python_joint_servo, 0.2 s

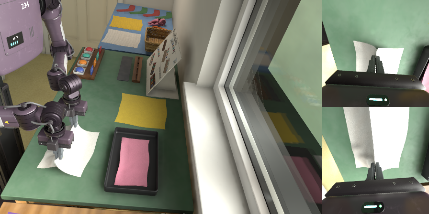R joints -22 7 -19 122 -3 -98 -79, 314 -127 57, 1 0 -100, 98 22 1, 2. L joints -4 21 -58 119 43 -100 -60, 275 48 57, 1 0 -100, 98 22 1, 2. Torso joints 795. Base. Camera 737 -670 846, -11 78 -61, 95 26 16
right.servo_j([-0.384, 0.131, -0.333, 2.124, -0.061, -1.707, -1.377])
right.gripper.move(0.002)
left.servo_j([-0.074, 0.375, -1.006, 2.074, 0.742, -1.752, -1.039])
left.gripper.move(0.002)
torso.move(0.795)
base.move(0.000, 0.000, 0.000)

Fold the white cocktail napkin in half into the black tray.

right.servo_j([-0.370, 0.130, -0.340, 2.186, -0.063, -1.774, -1.371])
right.gripper.move(0.000)
left.servo_j([-0.003, 0.409, -1.052, 2.135, 0.751, -1.834, -0.993])
left.gripper.move(0.000)
